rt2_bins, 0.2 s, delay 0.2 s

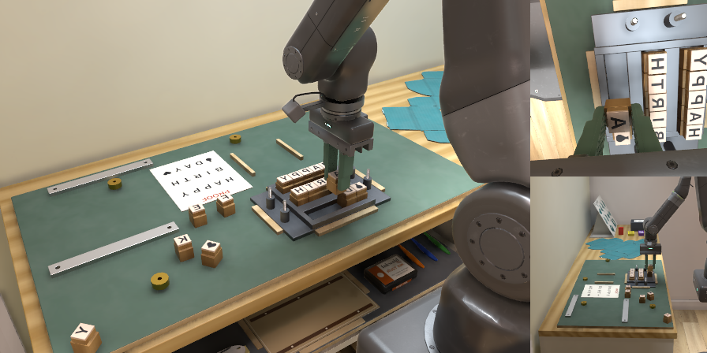R 410 -28 87, 0 1 -100, 100 1 0, 26. Base. Camera -143 423 528, 74 -42 -52, -51 -86 -3

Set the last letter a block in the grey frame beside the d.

0 128 128 127 128 128 128 255 128 128 128
